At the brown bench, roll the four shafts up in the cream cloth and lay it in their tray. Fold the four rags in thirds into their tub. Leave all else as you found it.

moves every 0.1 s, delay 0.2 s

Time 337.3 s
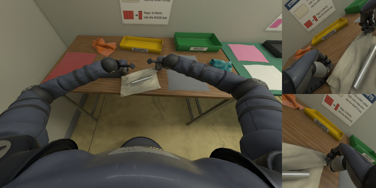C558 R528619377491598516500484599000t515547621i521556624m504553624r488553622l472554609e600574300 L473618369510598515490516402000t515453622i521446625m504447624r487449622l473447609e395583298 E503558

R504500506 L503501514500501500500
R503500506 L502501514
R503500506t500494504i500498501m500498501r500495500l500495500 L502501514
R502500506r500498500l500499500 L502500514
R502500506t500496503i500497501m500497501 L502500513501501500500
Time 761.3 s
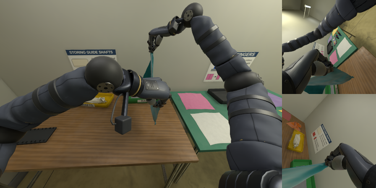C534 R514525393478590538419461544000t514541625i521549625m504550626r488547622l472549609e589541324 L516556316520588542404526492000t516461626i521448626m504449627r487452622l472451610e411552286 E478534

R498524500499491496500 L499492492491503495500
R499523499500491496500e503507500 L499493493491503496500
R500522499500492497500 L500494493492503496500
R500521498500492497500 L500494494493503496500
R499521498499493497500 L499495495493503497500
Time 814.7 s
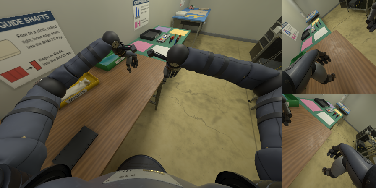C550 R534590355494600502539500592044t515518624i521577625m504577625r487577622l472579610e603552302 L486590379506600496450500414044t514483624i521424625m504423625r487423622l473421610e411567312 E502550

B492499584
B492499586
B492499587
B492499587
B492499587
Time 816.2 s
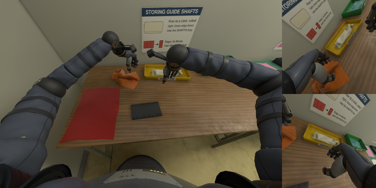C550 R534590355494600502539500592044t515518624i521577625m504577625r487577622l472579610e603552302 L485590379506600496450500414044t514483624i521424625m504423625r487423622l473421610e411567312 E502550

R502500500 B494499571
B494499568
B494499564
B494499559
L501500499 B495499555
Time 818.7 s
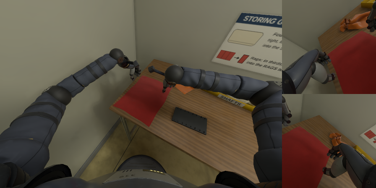C550 R538611353495600505545498589042t515519624i521576625m504575625r488575622l472578610e605562299 L490611380506600497445501417039t515480624i521426625m504425625r487424622l473422610e413578310 E502550

R503521497 L504521500500501499500i500499500
Rt500498500 L501507500i500499500
hold
hold
hold
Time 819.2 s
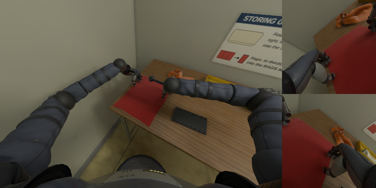C550 R539621351495600505547498588040t515520624i521574625m504575625r488575622l472578610e605567298 L492621380507600497443502418040t515480624i521426625m504426625r487425622l473422610e414583308 E502550

hold
L501499500
hold
hold
hold
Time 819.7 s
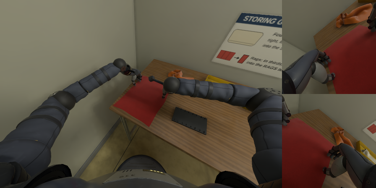C550 R539621351495600505547498588040t515519624i521574625m504575625r488575622l472578610e606567298 L492621380507600497443502418040t515480624i521426625m504426625r487425622l473422610e414583309 E502550

R500503500 L500502500
R500505500 L500505500
R500506500 L500507500
R500506500 L500506500
R500506500 L500506499
R500506500 L500506499
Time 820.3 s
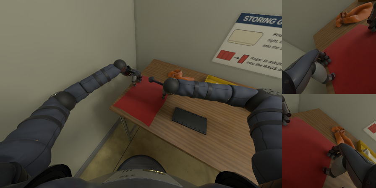C550 R539623351495600505547498588040t515519624i521574625m504575625r488575622l472578610e605568298 L492623380507600497443502418040t515480624i521426625m504426625r487425622l473422610e415584308 E502550

R500504499
hold
hold
R500502499t500502500i500497500m500497500r500497500l501497500 L499503499t500498500i500503500m500503500r500503500l500502500
R499502497t500506499m500499500r500494500l501494500 L498503498t500494500m500502500r500506500l500507500
R498502497t501512498i500494499m500497499l500494500 L497503497t501488498i500506499m500503499r500506500
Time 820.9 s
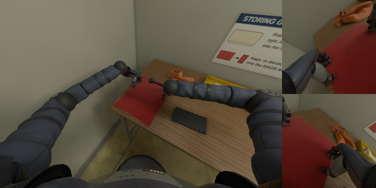C550 R539624351495600505547498588040t515520624i521574625m504575625r488575622l472577610e605569298 L492624380507600498443502418039t515480624i521426625m504426625r487425622l473423610e415584308 E502550

R498502497501500499500t501517496i500492498m500495499r500496500l500495500 L497503497501500500500t501483496i500509498m500505499r500505500l500506500
R498501497t501514497i500493499r500497500 L498502498t501485496i500508498m500505499r500504500
R499501496t500509498i500495499m500495500r500497500l500497500e500497501 L498501498t501490498i500506499m500505500l500503500
R499501496t500505499i500496500m500496500r500496500l500496500 L497501497t501495499i500504500m500504500r500503500l500503500e494498498
R498500496501500500500t500504499i500496499m500496500r500496500l500496500 L497501497501500500500t500500501i500502500r500503500l500504500
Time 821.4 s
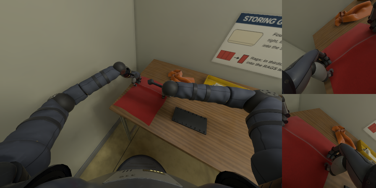C550 R538624350496600506547497588015t516537621i521565624m504569624r488568622l473570610e605569298 L491624378507600499443503418013t516462621i521436623m504432624r487433622l473431610e413585307 E502550

R498500497t500504500i500496500m500496500r500496500l500496500 L497501497501500499500t499508504i500499502m500502501r500505500l500506500
R498501497501500499500t500503500i500497500m500497500 L497501497t499507504i500500502m500502502r500505500l500506500
R498501497501500499500t500503500i500497500m500497500r500497500l500497500 L497501497501500499500t499504502m500502501r500505500l500506500
R498500497501500499500t500504499i500496499m500496500r500497500l500497500 L497502496501500499500t499500501i500505500m500504500r500505500l500506500
R498500497502500499500r500497500l500497500 L497502497501500499500t499499501i500506500m500505500r500505500l500506499
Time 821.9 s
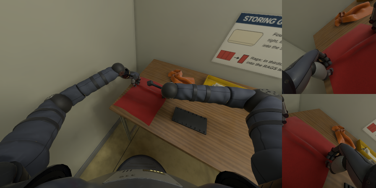C550 R537624348496600508547495588004t516543620i521560624m504564624r488563622l472565610e605569299 L490624377508600500443505418013t516464623i521437625m504435625r487439622l472438610e410585306 E502550

R498500497t500504499i500496500m500497500r500497500l500497500 L498502498501500499500i500506500r500505500l500506499
Ri500496499 Lt500499501i500506500m500505500r500505500l500506500
Rt500505499i499495499m500498500r500498500l500498500 Lt500498501i500506500m500505500r500505500
Rt500506498i499495498m500497499r500498500l500498500 Lt500497500i500507499m500505500r500506500l500504500
Lt500496500i500508498m500505500r500505500
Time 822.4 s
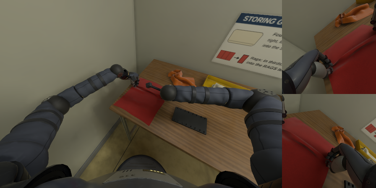C550 R536624347497599510547492588000t516544621i521558624m504560624r488558622l472560610e604569299 L489624376510599502443508418003t515461624i521445626m504442625r487447622l472448609e408586305 E502550

Ri500493499r500498500l500498500 Lt500494500i500505499m500505500
Ri500493498 Lt499499500m500505500
Rt500506498m500498500 Lm500506499
Rt501507498r500499500 L499504499t500494498i499507498m500502499
Ri500493498l501499500 Lt500486496i499510497m500503498
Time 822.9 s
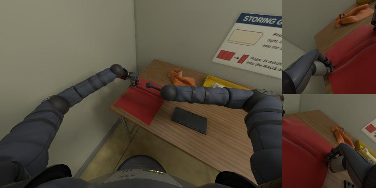C550 R536624347497599510547493588000t516544621i521558625m504557623r488556622l472557610e604569299 L489624376510599502443508418000t516461626i522447627m504448626r487453622l472451609e408586305 E502550

Rm500498500r500499500 Lt501480493i498512495m500504497
Rt500508497r500499500 Lt502478492i498514495
Ri499492497m500497499r500499500l500499500 Lm501505497
Rr500499500 Lt502480492
Ri499491497l500499500
R500500500 L499502500
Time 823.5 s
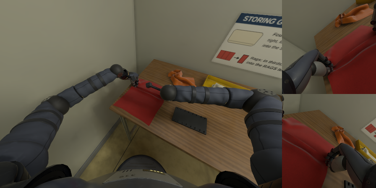C550 R536624347497599510547493588000t516544622i521558625m504556624r488554622l473556610e604569299 L489624376510599502443508418000t515459625i522447627m504449625r487453622l472451609e408586304 E502550

R500499500 L500501500
R500498501 L500500501
R500496501r500499500 L500499501
R500494500 L499495500
R500492499 L500491500
R500491499 L500490500
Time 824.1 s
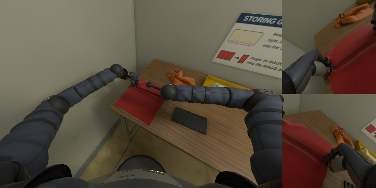C550 R536623347497599510547493588000t516544622i521558625m504556624r488553622l473555610e604569299 L489623376510599502443507418000t515459625i522447627m504449625r487453622l472451609e408585304 E502550

R500490500 L500490500
R500490500 L499490500
R500491500 L500491500
hold
hold
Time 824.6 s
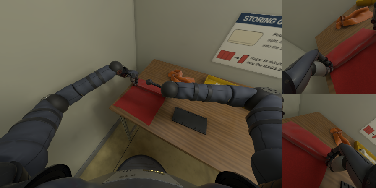C550 R536618347497599510547493588000t516544622i521558625m504555624r488553622l473555610e604567299 L489618376510599502443507418000t515459625i522447627m504449625r487453622l472451609e408583305 E502550

L500500500
hold
R500497500501500500500 L500497499501500500500
R500488499502499499500 L499488498502499499500
R500480498502499498500 L499479497502499499500
R500476498502499498500e501487502 L499475497502499499500
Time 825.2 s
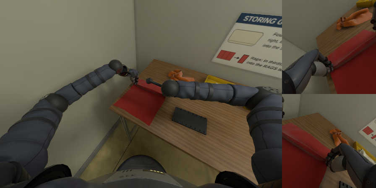C550 R536615347498599511546491588000t516544622i521558625m504555624r488553622l473555610e604566299 L489616375511599503443509418000t515459625i522447627m504449625r487453622l472451609e407583305 E502550

R500476498502499498500e501486502 L499476497502499499500
R500477498502499499500e499486502 L498476497502499499500
R500480498502499499500 L499479497502499499500
R500488499 L499488498
R500496500
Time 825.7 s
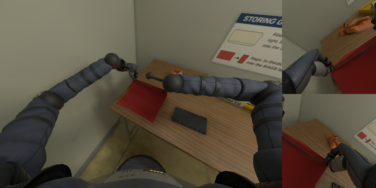C550 R536603346500599515544486589000t516544622i521558625m504555624r488553622l473555610e605559300 L488603374512599508445513417000t515459625i522447627m504449625r487453622l472451609e405579306 E502550

L500500500
hold
hold
hold
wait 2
R502481501502497499500 L500481496503497499500
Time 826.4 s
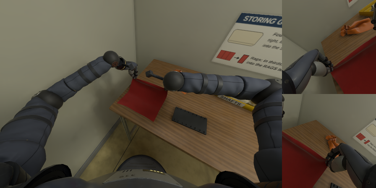C550 R536602346500599515544486589000t516544622i521558625m504555624r488553622l473555610e605559300 L488602374512599508445513417000t515459625i522447627m504449625r487453622l472451609e405578306 E502550

R503461501505495497500 L499461492505495498500
R504452500506494497500 L499451490506494497500e493482502
R504453500506494497500 L499453489506494497500e495481503
R504455502505494497500 L499455490506494497500
R504458503505493497500 L499458490505494497500
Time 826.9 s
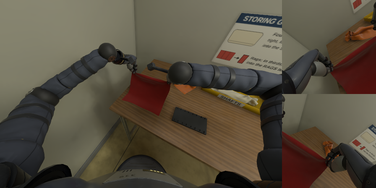C550 R538584347503597523536478590000t516544622i521558625m504555624r488553622l473555610e607550299 L488584371515597517453522415000t515459625i522447627m504449625r487453622l472451609e402572307 E502550

R504462504505492498500e510481490 L500462489505492498500
R504465504505491499500 L500465487505490499500
R504468505505490499500 L501468486504490499500
R504470506505489500500 L500470487504490500500
R504471507505490500500 L500471488504490500500
